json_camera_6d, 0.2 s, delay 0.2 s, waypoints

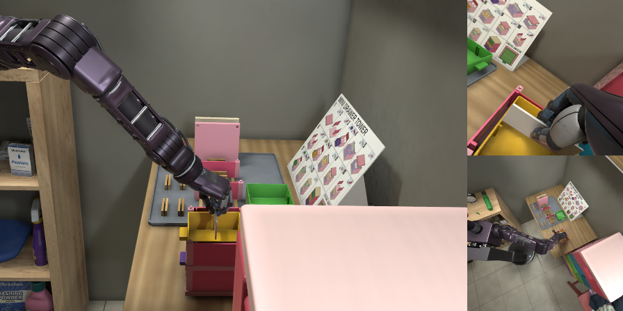R -38 119 1116, 2 83 55, 100 -3 1, 0, tips 13 31 104, 20 43 106, 6 44 105, -8 35 49, -18 35 44. Base. Camera 1525, 5 -91 -42
{"arm": {"position": [-0.038, 0.119, 1.116], "rotation": [-0.024, -0.550, 0.835, 1.000, -0.026, 0.011], "gripper": 0.000, "thumb": [0.013, 0.031, 0.104], "index": [0.020, 0.043, 0.106], "middle": [0.006, 0.044, 0.105], "ring": [-0.008, 0.035, 0.049], "little": [-0.018, 0.035, 0.044]}, "base": [0.000, 0.000, 0.000]}

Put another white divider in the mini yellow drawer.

{"arm": {"position": [-0.038, 0.129, 1.121], "rotation": [-0.026, -0.544, 0.839, 0.999, -0.039, 0.006], "gripper": 0.001, "thumb": [0.014, 0.038, 0.102], "index": [0.019, 0.038, 0.104], "middle": [0.005, 0.041, 0.104], "ring": [-0.008, 0.035, 0.049], "little": [-0.018, 0.034, 0.045]}, "base": [-0.001, 0.001, 0.000]}
